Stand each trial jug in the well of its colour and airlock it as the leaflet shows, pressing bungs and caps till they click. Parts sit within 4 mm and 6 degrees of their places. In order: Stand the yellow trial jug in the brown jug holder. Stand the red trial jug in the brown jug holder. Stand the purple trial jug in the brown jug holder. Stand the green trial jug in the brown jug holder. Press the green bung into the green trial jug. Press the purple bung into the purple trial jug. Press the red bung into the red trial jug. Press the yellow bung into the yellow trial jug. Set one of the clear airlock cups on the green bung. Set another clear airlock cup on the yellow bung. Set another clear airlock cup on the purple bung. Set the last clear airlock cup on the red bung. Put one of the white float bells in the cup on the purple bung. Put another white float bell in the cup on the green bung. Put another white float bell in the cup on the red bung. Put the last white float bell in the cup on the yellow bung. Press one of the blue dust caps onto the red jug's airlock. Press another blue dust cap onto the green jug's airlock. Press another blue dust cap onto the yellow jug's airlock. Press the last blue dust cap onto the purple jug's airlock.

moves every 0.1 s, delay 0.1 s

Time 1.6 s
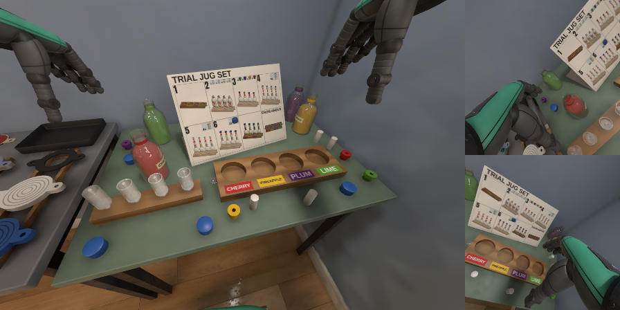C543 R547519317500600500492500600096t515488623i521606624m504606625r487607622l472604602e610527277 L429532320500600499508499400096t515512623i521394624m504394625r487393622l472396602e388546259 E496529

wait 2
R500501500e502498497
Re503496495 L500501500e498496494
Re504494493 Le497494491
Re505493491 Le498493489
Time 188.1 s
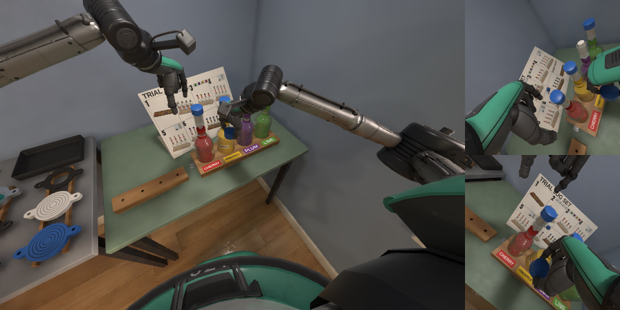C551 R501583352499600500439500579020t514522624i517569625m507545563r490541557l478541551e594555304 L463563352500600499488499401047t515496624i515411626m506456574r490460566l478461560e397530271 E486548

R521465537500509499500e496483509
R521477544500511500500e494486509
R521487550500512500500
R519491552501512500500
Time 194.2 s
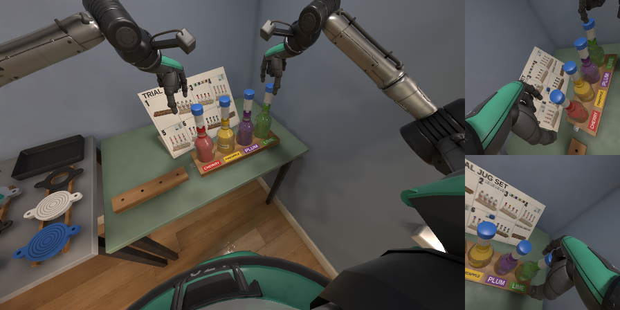C551 R533562380499600501466499594048t515504624i515589626m507544573r490540564l479539557e599546303 L463563352500600499488499401047t515496624i515411626m506456574r490460566l478461560e397530271 E486548

Rm500500501l501500502
hold
hold
hold
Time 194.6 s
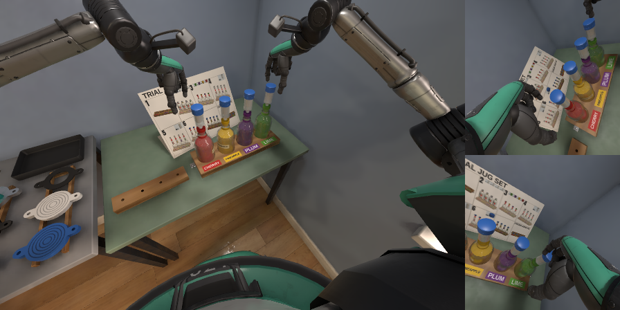C551 R535561379500600500466500594047t515504624i515589626m507544574r490540566l479539559e601545302 L463563352500600499488499401047t515496624i515411626m506456574r490460566l478461560e397530271 E486548

hold
R500500499
hold
hold
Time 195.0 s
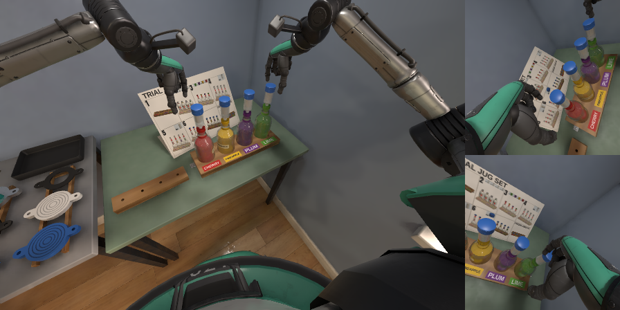C551 R535561378500600500466500594047t515504624i515589626m507544574r490540566l479539559e600545302 L463563352500600499488499401047t515496624i515411626m506456574r490460566l478461560e397530271 E486548

hold
hold
hold
hold
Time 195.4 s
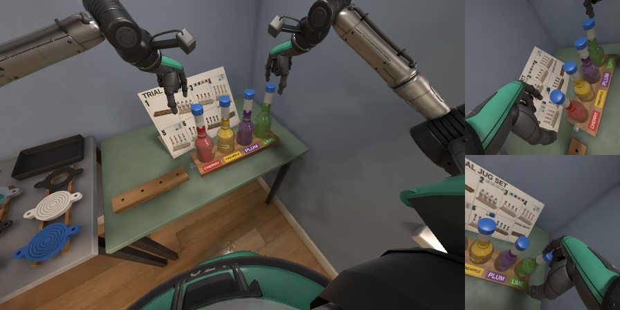C551 R535561378500600500466500594047t515504624i515589626m507544574r490540566l479539559e600545302 L463563352500600499488499401047t515496624i515411626m506456574r490460566l478461560e397530271 E486548

hold
hold
hold
hold
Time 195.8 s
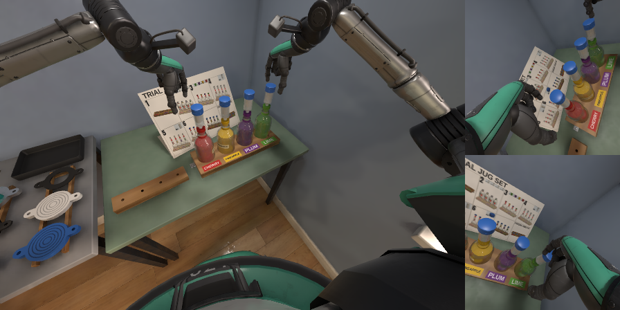C551 R535561378500600500466500594047t515504624i515589626m507544574r490540566l479539559e600545302 L463563352500600499488499401047t515496624i515411626m506456574r490460566l478461560e397530271 E486548

done
